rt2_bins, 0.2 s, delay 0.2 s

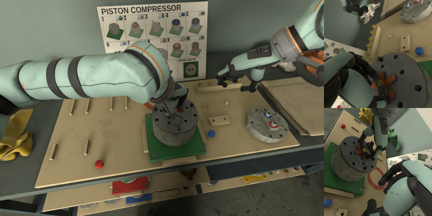R 474 -183 199, 0 0 -100, 34 94 0, 18, tips 14 18 90, 14 61 91, 5 37 63. L 455 -42 138, -1 1 -100, -76 65 2, 3, tips 15 -27 90, 15 -49 91, 6 -37 59. Base. Head -1 37. Camera 207 -2 460, 63 -1 -78, -2 -100 0

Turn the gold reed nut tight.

0 128 128 128 128 128 128 197 128 128 128 128 128 128 128 128 128 127 127 128 128 128 43 255 128 128 128 128 128 128 128 128 127 128 128 128 128 128
